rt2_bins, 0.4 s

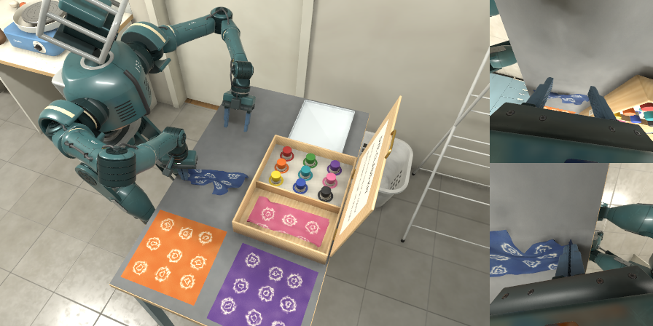R 303 -80 25, -1 -1 -100, -95 -33 2, 2. L 402 162 78, 2 -48 -88, 100 7 -1, 68. Base. Camera 845 -687 1091, -27 55 -79, 92 39 -5

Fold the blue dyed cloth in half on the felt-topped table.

0 129 129 135 135 127 128 255 128 128 128 128 128 128 98 128 128 128
